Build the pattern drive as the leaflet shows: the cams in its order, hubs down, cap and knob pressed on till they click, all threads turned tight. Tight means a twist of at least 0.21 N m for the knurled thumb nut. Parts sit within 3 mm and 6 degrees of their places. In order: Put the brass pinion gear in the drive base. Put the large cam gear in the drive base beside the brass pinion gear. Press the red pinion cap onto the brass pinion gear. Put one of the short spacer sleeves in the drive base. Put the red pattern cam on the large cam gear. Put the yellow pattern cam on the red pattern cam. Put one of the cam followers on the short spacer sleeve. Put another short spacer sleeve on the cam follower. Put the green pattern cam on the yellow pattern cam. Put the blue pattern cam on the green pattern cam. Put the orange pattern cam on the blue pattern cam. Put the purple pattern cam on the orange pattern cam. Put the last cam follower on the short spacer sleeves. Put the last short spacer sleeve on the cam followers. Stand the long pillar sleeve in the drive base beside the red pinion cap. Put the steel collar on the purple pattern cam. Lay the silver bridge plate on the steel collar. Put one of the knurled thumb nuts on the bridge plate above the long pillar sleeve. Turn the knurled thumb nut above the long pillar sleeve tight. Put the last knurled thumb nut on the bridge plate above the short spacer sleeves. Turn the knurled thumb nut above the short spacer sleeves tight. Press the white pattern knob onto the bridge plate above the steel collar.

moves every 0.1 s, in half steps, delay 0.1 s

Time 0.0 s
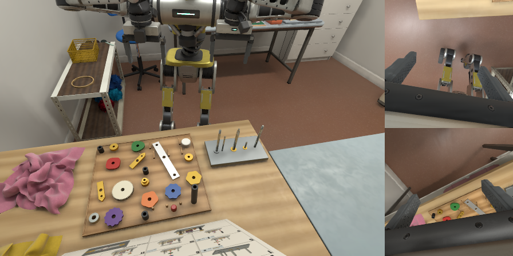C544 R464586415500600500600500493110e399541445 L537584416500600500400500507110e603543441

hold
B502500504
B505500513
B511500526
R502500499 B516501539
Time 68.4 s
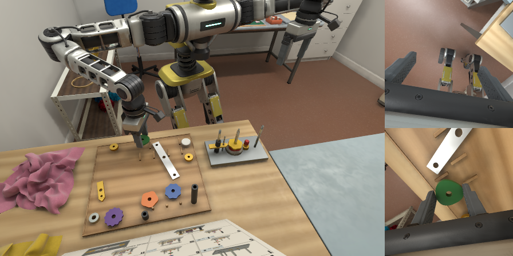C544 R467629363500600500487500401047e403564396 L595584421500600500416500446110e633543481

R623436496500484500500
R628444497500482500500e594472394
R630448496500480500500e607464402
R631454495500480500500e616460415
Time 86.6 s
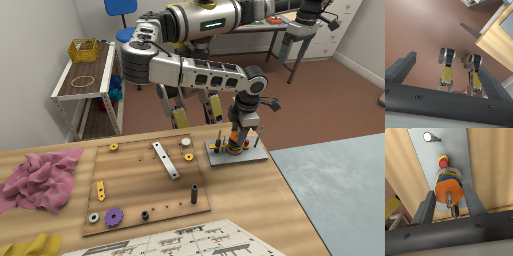C544 R543625361500600500516500401048e473558358 L595584421500600500416500446110e633543481

hold
hold
R500500500500500500514
hold
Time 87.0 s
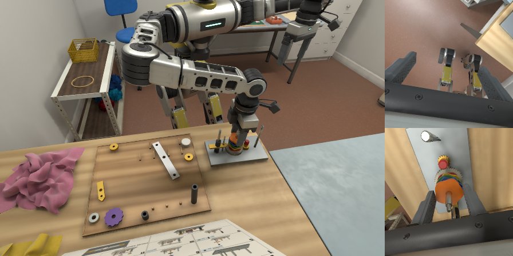C544 R543626361500600500516500401053e473558358 L595584421500600500416500446110e633543481

hold
hold
R499488498
R496466498
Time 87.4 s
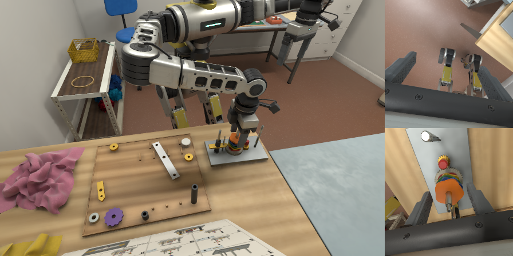C544 R543625361500600500516500401062e472558358 L595584421500600500416500446110e633543481

R482440488
R459420473
R430424454
R407448439
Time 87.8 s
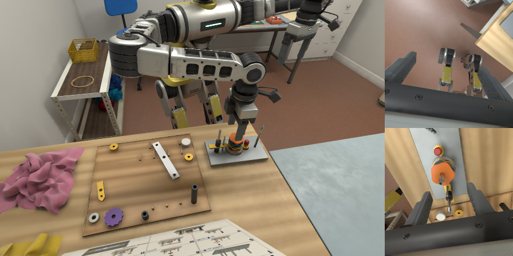C544 R537612356500600500516500401062e467553358 L595584421500600500416500446110e633543481

R393476429e406498516
R388496425500500500500e409506521
R388512425e419510524
R391522426
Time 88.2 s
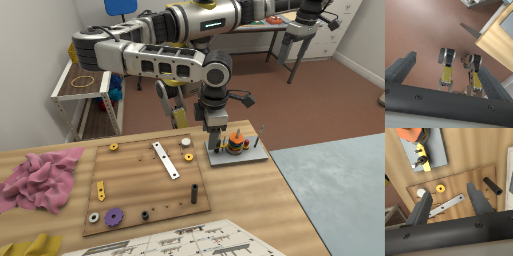C544 R511608339500600500516500401062e442553363 L595584421500600500416500446110e633543481

R392528427500500500497
R390536429
R392540427
R393542429
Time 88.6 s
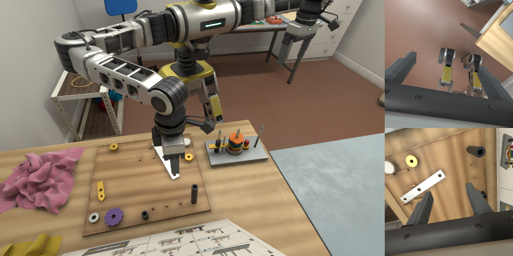C544 R487615323501600500516500401059e431558369 L595584421500600500416500446110e633543481

R394546431
R397550431
R400554432
R405556435e513514488
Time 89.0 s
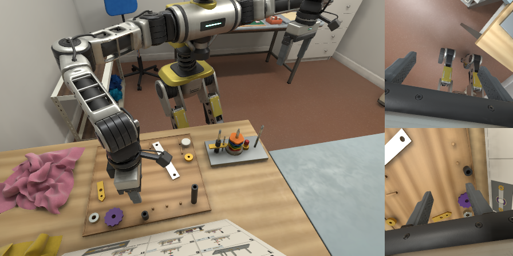C544 R466625310501600501516500401059e428561370 L595584421500600500416500446110e633543481

R424554449e519510489
R452546468
R478532483
R495514493
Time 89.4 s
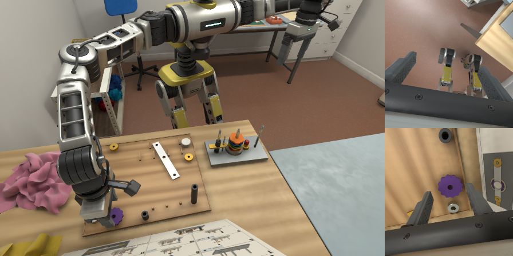C544 R451636300500600501516500401059e432564368 L595584421500600500416500446110e633543481

R500502497
R502500499
hold
R500506500
R501518502
